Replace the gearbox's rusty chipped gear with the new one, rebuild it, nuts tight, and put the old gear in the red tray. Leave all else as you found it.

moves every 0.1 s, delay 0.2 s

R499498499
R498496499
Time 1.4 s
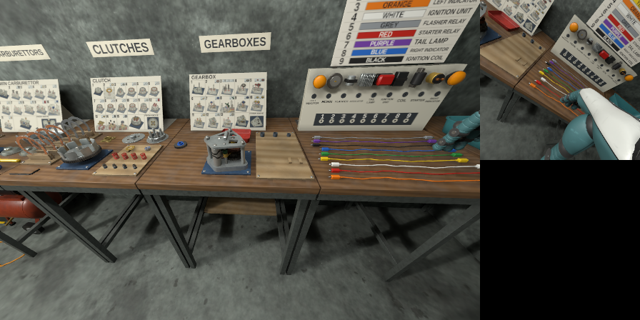C536 R596544298500600500513500599096t515488623i521606624m504606625r487607622l472604602e588487193 E508521

R498492499e502496499
R498487498e502491499
R499482498501500500500e503485498
R499480498e502480500
R499475497501500499500e501476498
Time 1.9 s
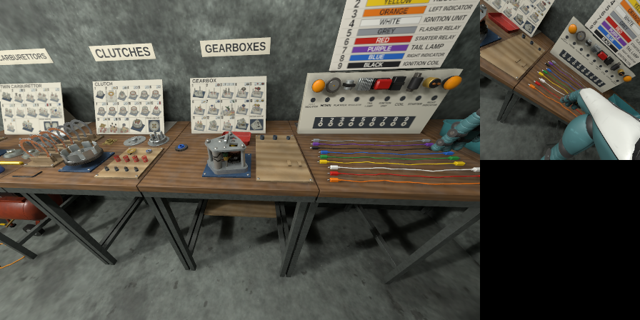C535 R597544301499600501513499599096t515488623i521606624m504606625r487607622l472604602e588488196 E508521

R498465493502500499500e499475491
R497455489504500499500e497475484
R497454488504500500500e498476482
R497461489504500500500e501478485
R497466491503500500500e502480486
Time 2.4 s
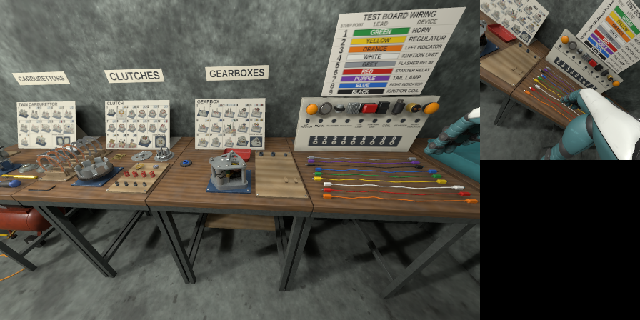C531 R597540305500600506513494599096t515488623i521606624m504606625r487607622l472604602e586490198 E508521

R497466491503500499500e501480486
R497466491e501479487
R497464490503500499500e502479486
R497465491e502480487
R497465492503500500500e502479488
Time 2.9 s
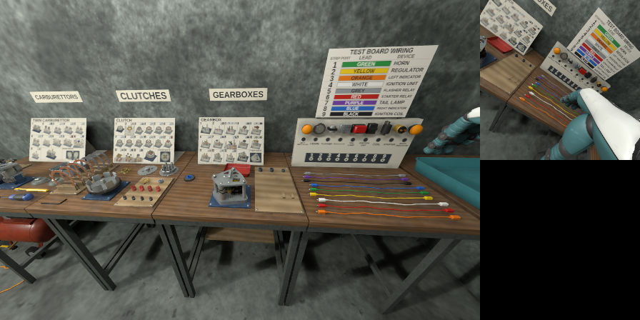C528 R598537307502599511513489598096t515488623i521606624m504606625r487607622l472604602e586492198 E508521

R498466492502500500500e503480488
R498467493502500500500e503480489
R497468493502500499500e503480489
R497467493502500499500e502480489
R497467493502500500500e503480490
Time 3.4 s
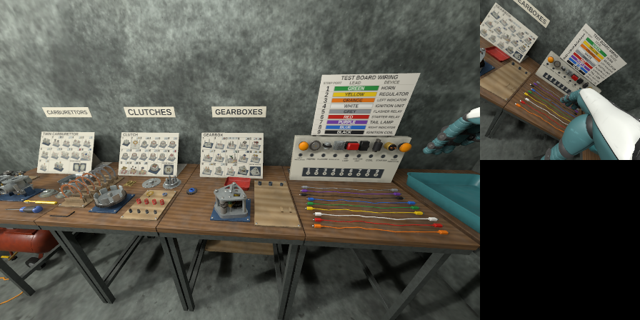C525 R598535309502599515513485598096t515488623i521606624m504606625r487607622l472604602e586492197 E508521

R498468494502500500500e503480491
R498469495e503481492
R498470496501500500500e503480492
R497469496501500500500e503480492
R497469496501500499500e503480492
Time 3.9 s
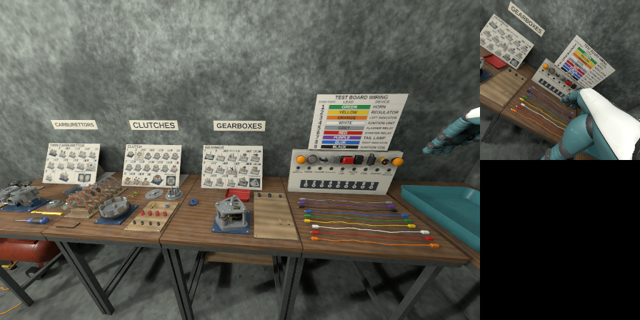C523 R598532310502598518513481597096t515488623i521606624m504606625r487607622l472604602e586495198 E508521

R498470496501500499500e503479493
R498471497501500500500e504479495
R498472498501500500500e504480495
R498473499e504481496
R498475499e504480497
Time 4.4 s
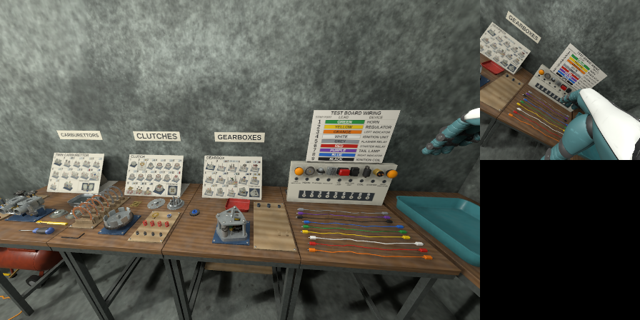C522 R598530311502598521513479597096t515488623i521606624m504606625r487607622l472604602e586495198 E508521

R498479500e507482497
R498483500e510487497
R498488500e508493497
R498493501501500500500
hold
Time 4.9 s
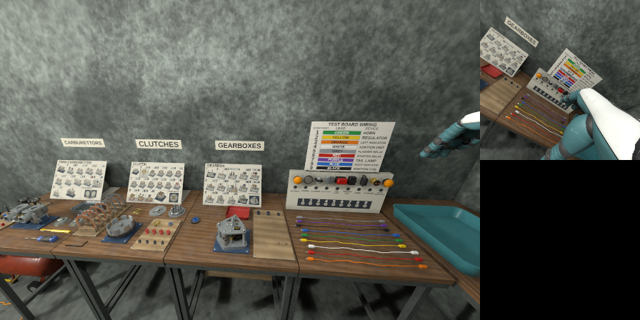C521 R598532311502598521513479597096t515488623i521606624m504606625r487607622l472604602e588496198 E508521

hold
hold
hold
hold
B500499503
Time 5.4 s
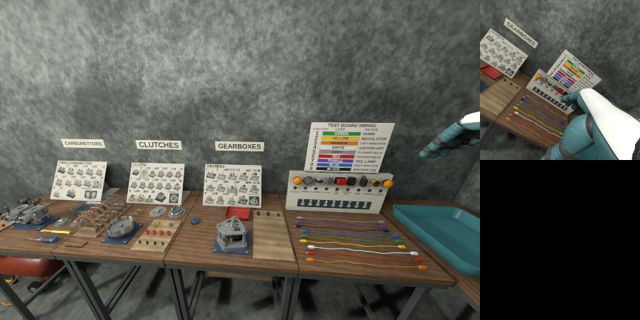C521 R598531312502598522513478597096t515488623i521606624m504606625r487607622l472604602e587496198 E508521

B502497511
B504495522
B505492533
B506489543
B508487551
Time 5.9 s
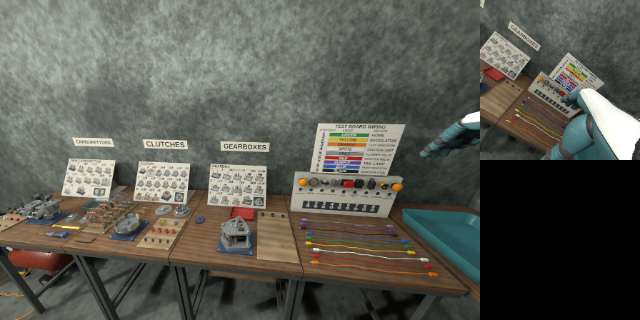C521 R599531312503598522513478597096t515488623i521606624m504606625r487607622l472604602e589496198 E508521

B510485559
B511483566
B512482572
B513481576
B513481578
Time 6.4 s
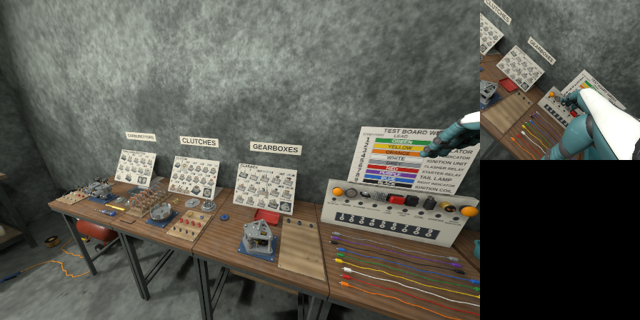C521 R598531312502598522513478597096t515488623i521606624m504606625r487607622l472604602e587496198 E508521

B513481578
B513481577
B512482574
B511483570
B510484564
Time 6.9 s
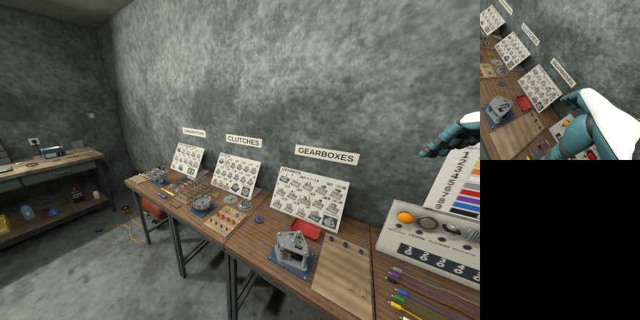C521 R598531312502598522513478597096t515488623i521606624m504606625r487607622l472604602e585496195 E508521

B509486557
B508488548
B507490540
B505492530
R498498500 B503495519
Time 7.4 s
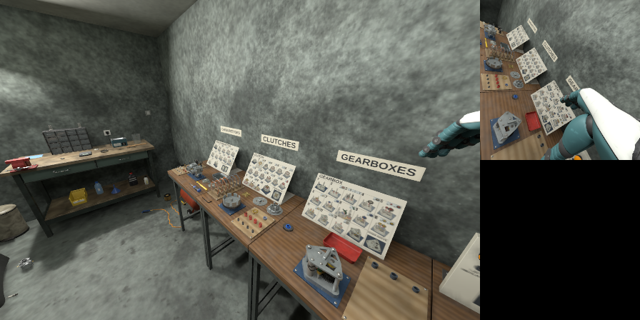C521 R598531312502598522513478597096t515488623i521606624m504606625r487607622l472604602e585496196 E508521

hold
hold
hold
hold
hold
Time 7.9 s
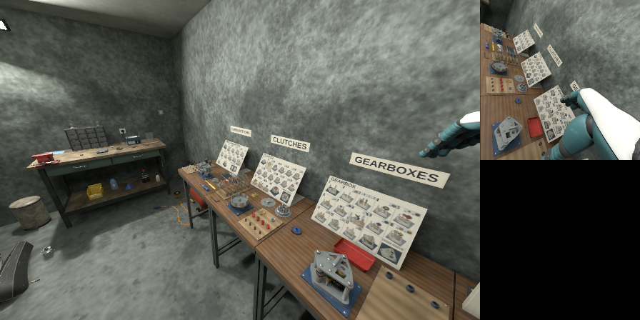C521 R598531311503598522513478597096t515488623i521606624m504606625r487607622l472604602e587496198 E508521

hold
hold
hold
hold
E499501
